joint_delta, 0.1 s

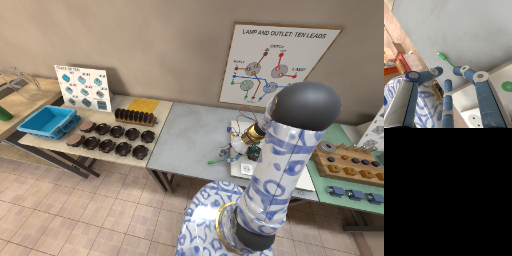R joints -7 23 -19 128 40 58 32, 358 58 82, -19 49 -85, 21 -83 -52, 24, tips 0 -20 146, 17 10 147, -17 10 147. Torso joints 518. Base. Head 12 52. Camera 14 166 716, 61 12 -78, 20 -98 0

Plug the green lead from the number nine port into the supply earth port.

R567572538514587521354501m499500500 B500500500
